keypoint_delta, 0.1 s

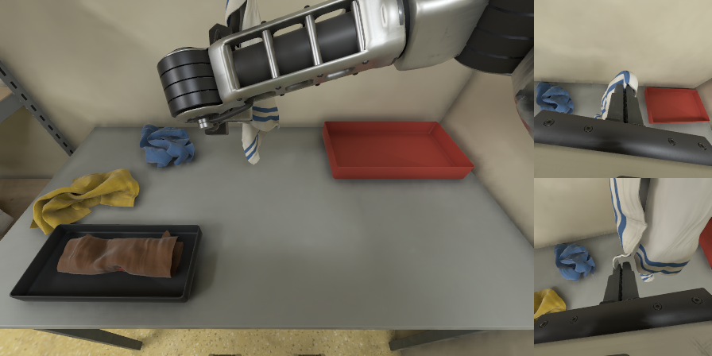R -82 252 389, -3 64 76, 100 0 4, 2. L -46 54 404, 15 55 82, 98 0 -18, 2. Base. Head 0 49. Camera 486, 0 75 66, 100 0 0

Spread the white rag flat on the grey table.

R506498496503500500494500500 L499500501496500501504500499 B500500500 E500501
